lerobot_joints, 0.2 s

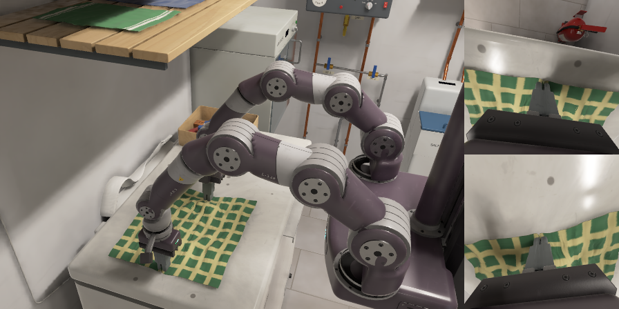R joints -4 49 22 71 6 37 -90, 534 -138 14, 0 6 -100, -100 1 0, 2. L joints -1 52 18 73 6 38 -95, 539 166 14, 0 -6 -100, 100 -2 0, 3. Torso joints 737. Base. Camera 162 770 812, 26 -80 -54, -95 -32 2
{"right_j1.pos": -4.4, "right_j2.pos": 49.4, "right_j3.pos": 22.1, "right_j4.pos": 71.0, "right_j5.pos": 6.1, "right_j6.pos": 37.3, "right_j7.pos": -89.6, "right_grip.pos": 2, "left_j1.pos": -1.0, "left_j2.pos": 52.0, "left_j3.pos": 17.6, "left_j4.pos": 72.9, "left_j5.pos": 6.0, "left_j6.pos": 37.8, "left_j7.pos": -94.6, "left_grip.pos": 3, "t1.pos": 737.2, "forward.pos": 0.0, "left.pos": 0.0, "turn_left.pos": 0.0}

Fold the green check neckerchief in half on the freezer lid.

{"right_j1.pos": -4.2, "right_j2.pos": 48.2, "right_j3.pos": 22.0, "right_j4.pos": 71.7, "right_j5.pos": 7.0, "right_j6.pos": 38.2, "right_j7.pos": -90.4, "right_grip.pos": 4, "left_j1.pos": -0.8, "left_j2.pos": 50.6, "left_j3.pos": 17.7, "left_j4.pos": 73.8, "left_j5.pos": 6.7, "left_j6.pos": 38.1, "left_j7.pos": -95.4, "left_grip.pos": 2, "t1.pos": 736.8, "forward.pos": 0.0, "left.pos": -0.2, "turn_left.pos": 0.0}
